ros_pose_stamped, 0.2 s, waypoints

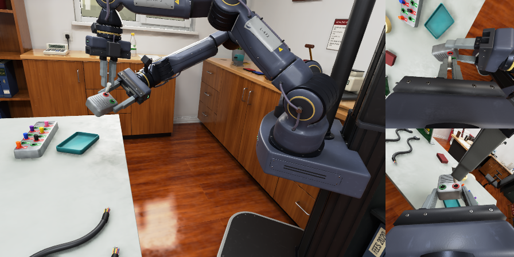R 619 326 163, 32 87 -36, 84 -10 53, 59. L 613 337 223, 2 11 -99, -51 -85 -10, 10. Camera 149 883 396, 30 -87 -40, -93 -36 9
right_pose: {position: {x: 0.6185, y: 0.3263, z: 0.1635}, orientation: {x: -0.508, y: -0.650, z: -0.539, w: 0.171}}
right_gripper: {position: 0.0588}
left_pose: {position: {x: 0.6125, y: 0.3366, z: 0.2229}, orientation: {x: -0.963, y: 0.265, z: 0.005, w: 0.056}}
left_gripper: {position: 0.0100}

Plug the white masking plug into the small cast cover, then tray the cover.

right_pose: {position: {x: 0.6185, y: 0.3264, z: 0.1638}, orientation: {x: -0.507, y: -0.650, z: -0.539, w: 0.172}}
right_gripper: {position: 0.0493}
left_pose: {position: {x: 0.6156, y: 0.3348, z: 0.2189}, orientation: {x: -0.962, y: 0.265, z: 0.009, w: 0.060}}
left_gripper: {position: 0.0005}
